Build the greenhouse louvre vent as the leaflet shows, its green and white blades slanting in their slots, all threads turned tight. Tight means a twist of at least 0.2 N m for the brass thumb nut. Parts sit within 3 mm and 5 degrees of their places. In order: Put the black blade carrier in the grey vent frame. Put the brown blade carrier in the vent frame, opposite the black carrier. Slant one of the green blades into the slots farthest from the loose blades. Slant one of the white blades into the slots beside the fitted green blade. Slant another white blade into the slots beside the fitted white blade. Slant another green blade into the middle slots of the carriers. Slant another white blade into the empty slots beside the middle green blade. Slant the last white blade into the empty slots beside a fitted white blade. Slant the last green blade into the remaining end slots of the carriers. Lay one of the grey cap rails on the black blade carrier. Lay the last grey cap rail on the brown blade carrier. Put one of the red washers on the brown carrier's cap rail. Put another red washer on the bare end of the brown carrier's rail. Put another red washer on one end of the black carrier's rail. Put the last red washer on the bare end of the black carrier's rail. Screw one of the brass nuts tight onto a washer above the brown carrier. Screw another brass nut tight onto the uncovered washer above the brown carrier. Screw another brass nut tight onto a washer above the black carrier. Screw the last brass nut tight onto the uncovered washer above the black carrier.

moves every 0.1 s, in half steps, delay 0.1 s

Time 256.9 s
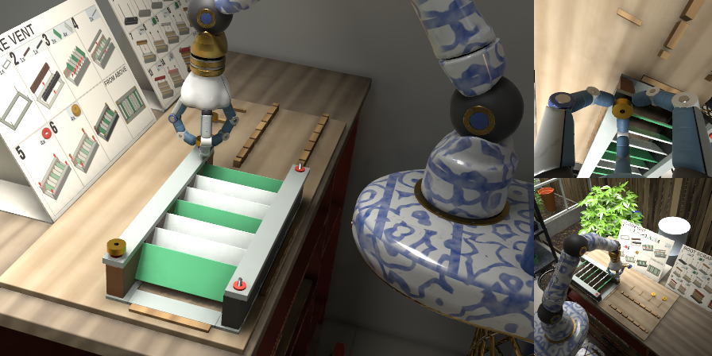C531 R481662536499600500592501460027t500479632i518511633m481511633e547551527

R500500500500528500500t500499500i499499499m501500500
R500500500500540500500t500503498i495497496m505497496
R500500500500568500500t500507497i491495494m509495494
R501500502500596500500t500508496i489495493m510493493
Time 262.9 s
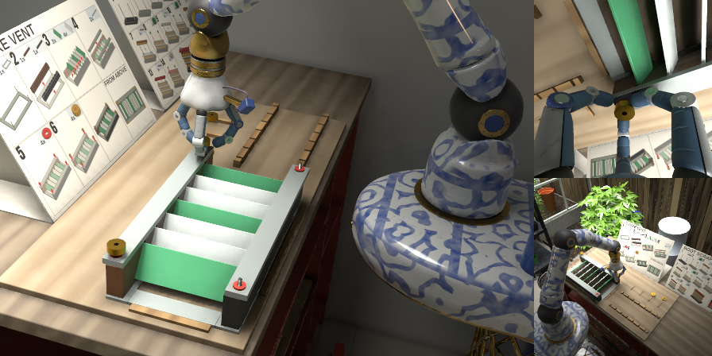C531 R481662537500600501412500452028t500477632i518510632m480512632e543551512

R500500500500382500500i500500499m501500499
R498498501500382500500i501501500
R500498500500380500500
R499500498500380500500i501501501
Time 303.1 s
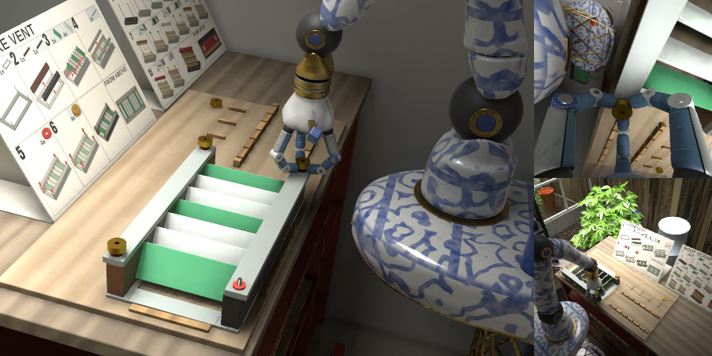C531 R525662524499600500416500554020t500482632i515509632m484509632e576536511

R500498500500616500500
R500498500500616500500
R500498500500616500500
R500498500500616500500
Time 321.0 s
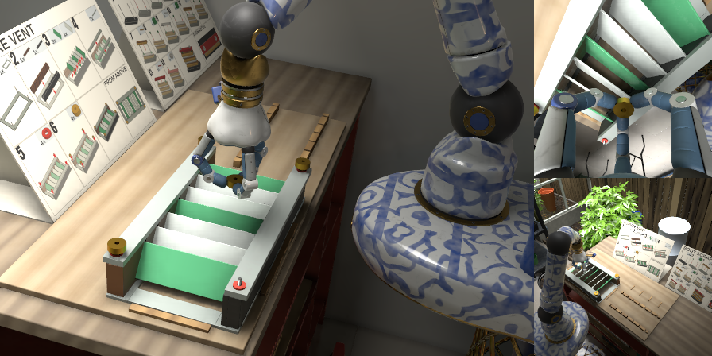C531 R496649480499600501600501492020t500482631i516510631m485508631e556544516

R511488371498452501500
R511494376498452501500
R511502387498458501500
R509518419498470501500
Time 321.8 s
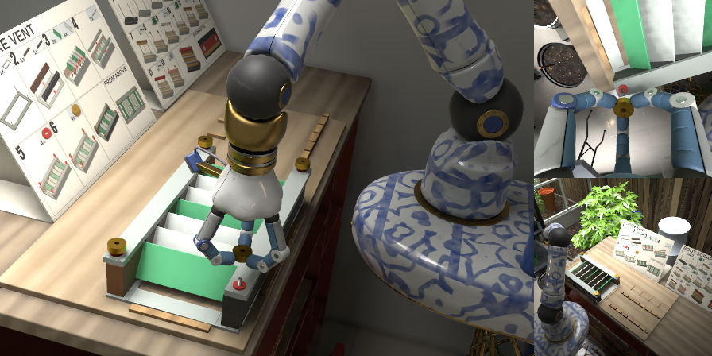C531 R500652440499600500591501541020t500482631i516510631m485508631e540553502

R501510502m512496494
R500506500498500501500
R500504500
R500502500
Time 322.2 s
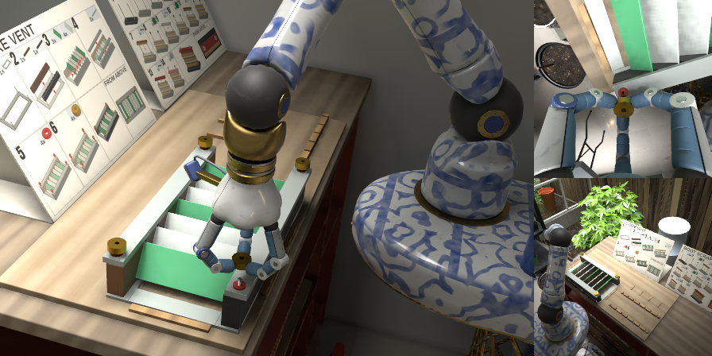C531 R500654440499600500591501541020t500482631i517509631m485508631e539554502

hold
hold
R500500500
R500504500
R500508500
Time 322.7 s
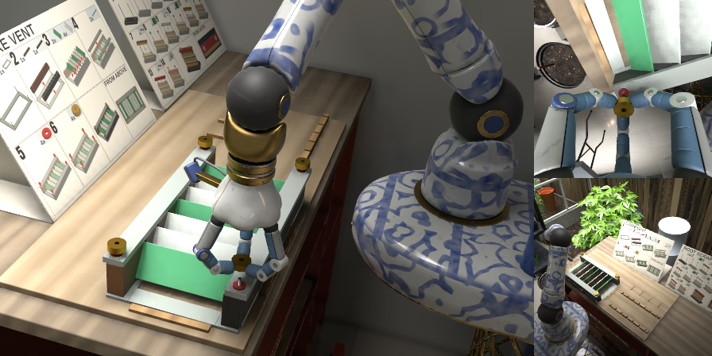C531 R500655440499600499591501541020t500482631i517509631m486509632e539554502

R500510500
R502512499
R503512501
R501510502
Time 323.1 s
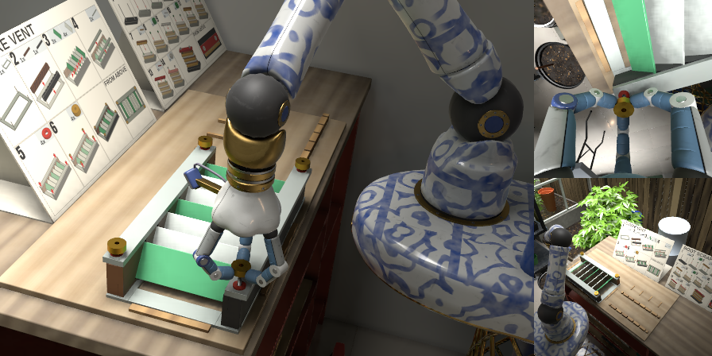C531 R500657440499600499591501541020t500482631i517509631m486509632e538555501

R500510500
R500512500
R500512500
R500510500
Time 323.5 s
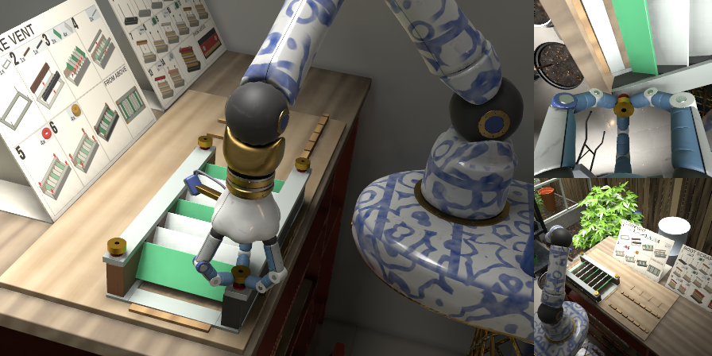C531 R500660440499600499591501541020t500482631i517509631m486509632e537556501

hold
hold
R500502500499518498500
R500502500499542498500
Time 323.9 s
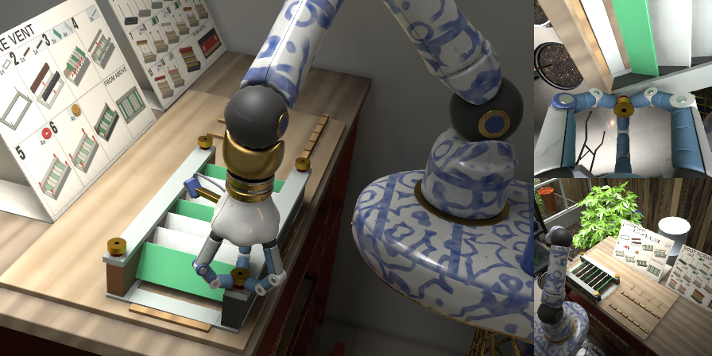C531 R500661440499600499592501540020t500482631i517509631m486509632e537556501

R500502500500576500500
R501502502500602500500
R501502502500616500500
R499502503502618499500
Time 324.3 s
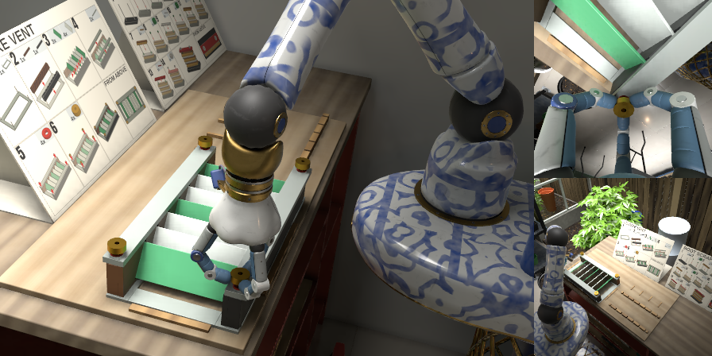C531 R500661440499600499598501483020t500482631i517509631m486509631e540554498

R501502502502618499500
R501502502500620500500
R501502502500618500500t500508496i488493492m511495492
R502502504500618500500
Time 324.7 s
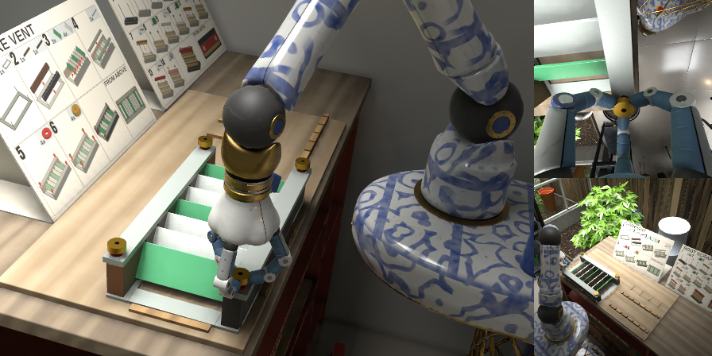C531 R500661440499600499552500414020t500482631i517509631m486509631e544552492

R504502503500618500500
R504502503500618500500
R503502501499618498500
R503502501499618498500
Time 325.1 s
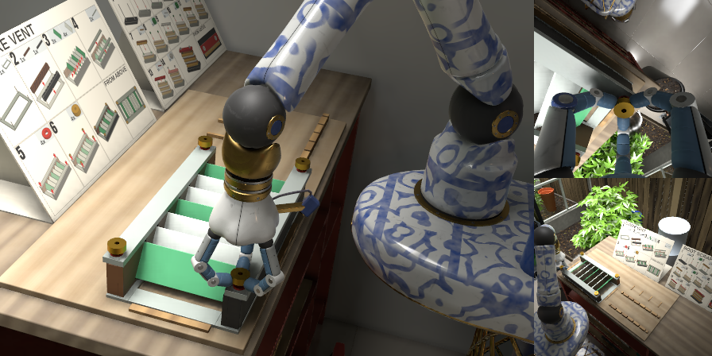C531 R500661441499600500471499404020t500482631i517509631m486509631e548550487

R503502501500620500500
R504502500500620500500
R504502500500618500500
R504502498500616500500
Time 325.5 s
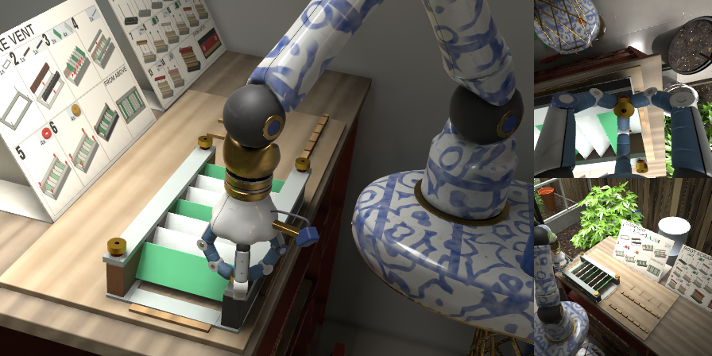C531 R500661441499600499409499459020t500482631i517509631m486509631e551550483

R502502499500618500500
R502502499500618500500
R502502499502618499500
R501502497502618499500i487493492m510494493
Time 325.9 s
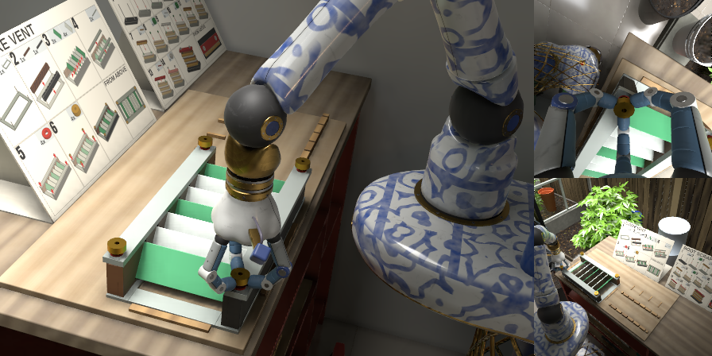C531 R501661441499600499409500541020t500482631i517509631m486509631e555549479

R501502497500618500500
R501502497500620500500
R501502497500620500500
R499502498502618499500
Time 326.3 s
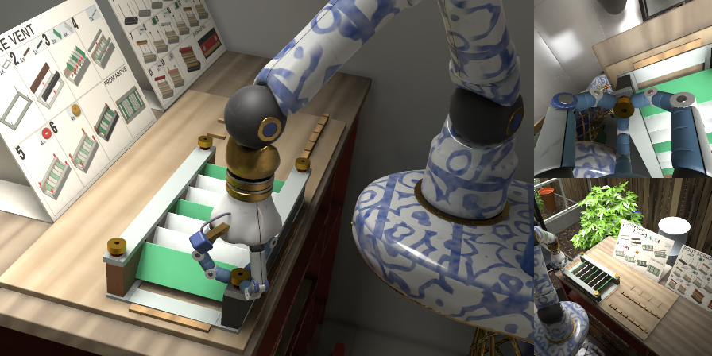C531 R501661441500600499471501596020t500482631i517509631m486508631e558550474

R499502498502618499500
R499502498500614500500e520508467
R500502500500596500500
R500502500500570500500
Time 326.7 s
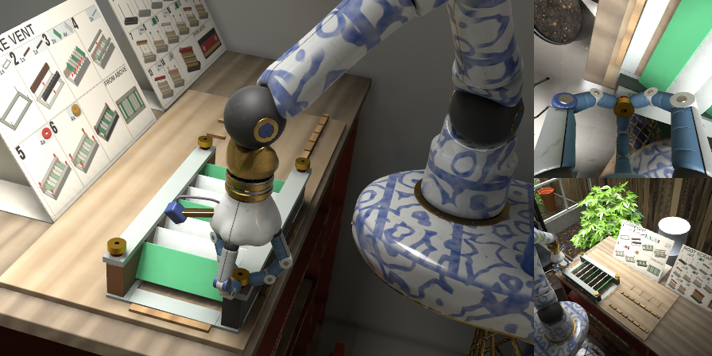C531 R501661440499600499550501587020t500482631i517509631m486508631e561551468

R500502500502538499500
R500502500502514499500
hold
hold
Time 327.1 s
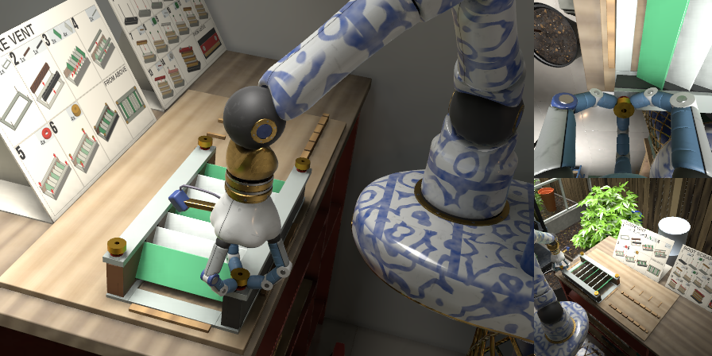C531 R501661440499600500569501573020t500482631i517509631m486508631e563552466

R500500500
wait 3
R500500500500494500500t500504498i491495496m506497497
R500500500500486500500t500501500i498499500m501499500
R500502500500478500500t500499500i501500500m500501500
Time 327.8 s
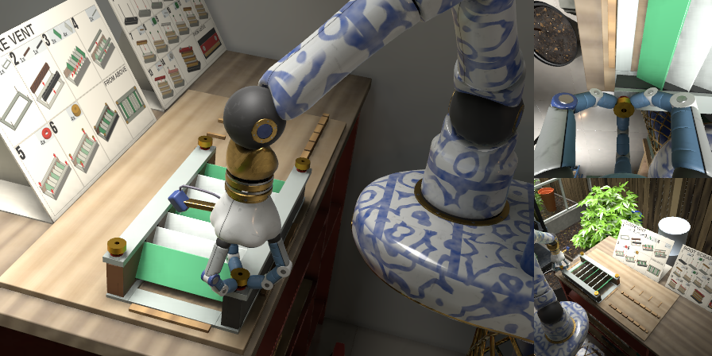C531 R501661440499600500567501575020t500482631i517510631m485508631e563552466

R500502500500470500500t500499500m499501500
R500502500500460500500t500498499i502500499m499501499
R501502502500448500500t500497500i502500500m499502500
R501500502500424500500
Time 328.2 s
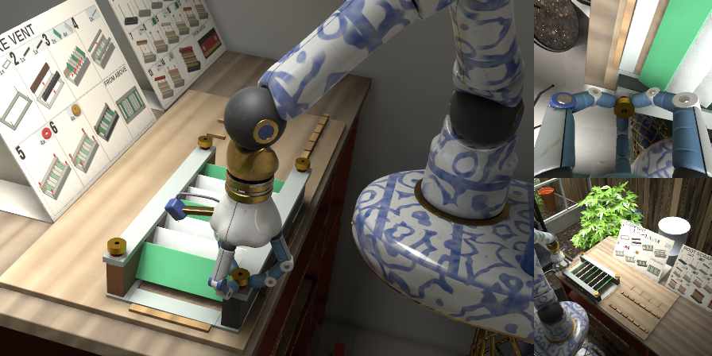C531 R501661440499600500546500589024t500480631i519511631m483509631e562551467

R501498502500400500500t500499500i501500500m499501500
R500498500498390501500
R500500500500388500500
R501500502500388500500t500499501m498501501
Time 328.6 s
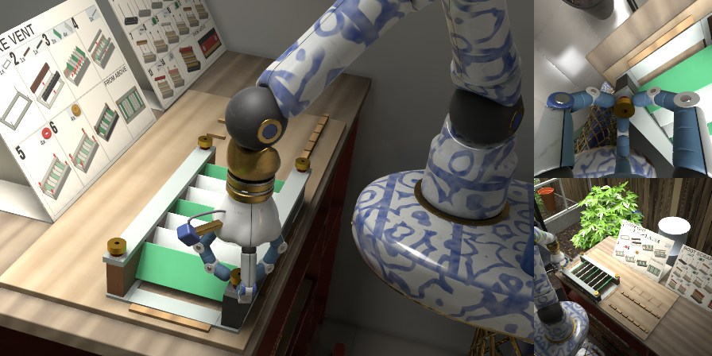C531 R501661440499600500477500597027t500478631i520511631m482510631e560550471

R501500502500388500500i500500501
R499498503500388500500
R498498501500388500500
R498500501500388500500t500499500
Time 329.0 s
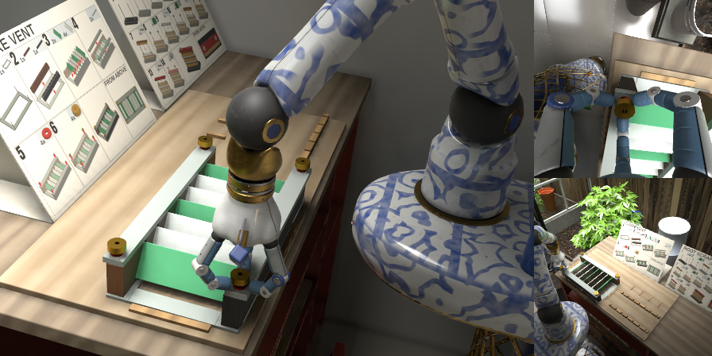C531 R501661441499600500413499550029t500478632i520511632m481511632e556549476

R500500500499386498500i500501500m499501500
R500500500499386498500
R498500501500388500500
R498500501500388500500
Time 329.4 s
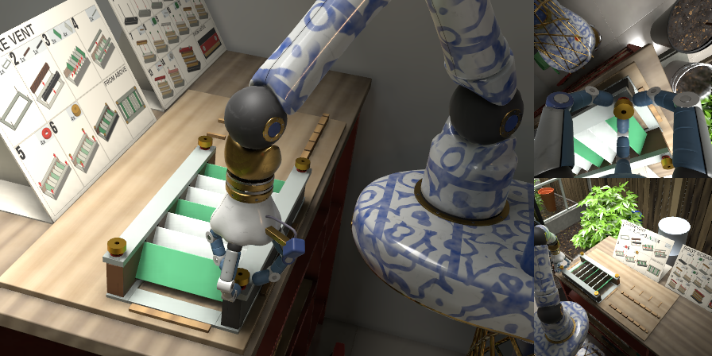C531 R501661441499600499405499470030t500477632i520512632m480512632e553549481

R498498501500388500500
R500498500500388500500
R500500500500388500500
R500500500500388500500
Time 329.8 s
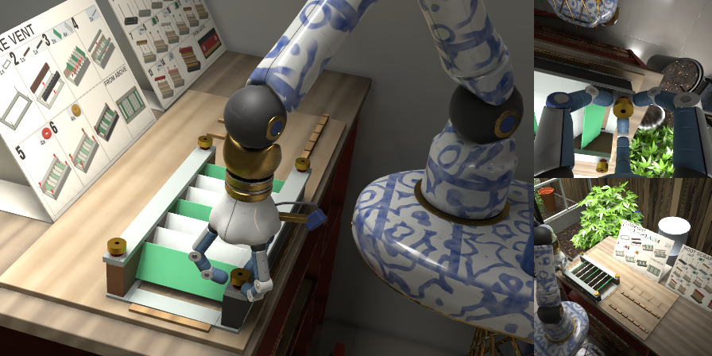C531 R500661441499600499456499410031t500477632i520512632m480512632e549550485

R498500501500388500500
R499500498500388500500
R499500498500388500500
R502500499500388500500
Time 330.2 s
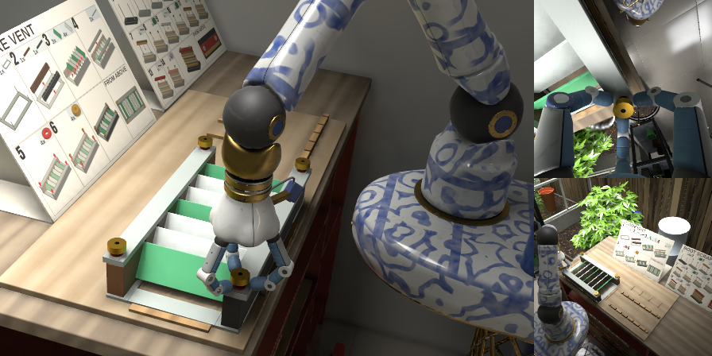C531 R500661440499600499536500407031t500477632i520512632m480512632e545551490

R502500499500388500500
R500500500501386502500
R500500500501388502500e484510518
R502500499500388500500
